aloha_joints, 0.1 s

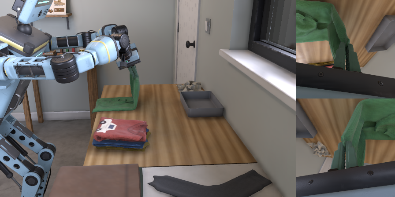R joints 122 23 -78 76 -96 75 -41, 665 -66 191, 34 32 -88, -93 0 -36, 4. L joints 119 24 -74 79 -99 77 -41, 658 74 195, 34 -33 -88, 93 0 36, 4. Torso joints 364. Base. Camera 655 -1467 602, 5 93 -36, 100 -6 0
[2.083, 0.427, -1.288, 1.371, -1.720, 1.349, -0.708, 0.04, 2.123, 0.398, -1.358, 1.319, -1.676, 1.312, -0.715, 0.04, 0.364, 0.000, 0.000, 0.000]

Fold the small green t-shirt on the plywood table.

[2.086, 0.406, -1.287, 1.314, -1.718, 1.345, -0.743, 0.06, 2.124, 0.371, -1.357, 1.257, -1.675, 1.306, -0.752, 0.00, 0.364, -0.010, 0.000, -0.001]
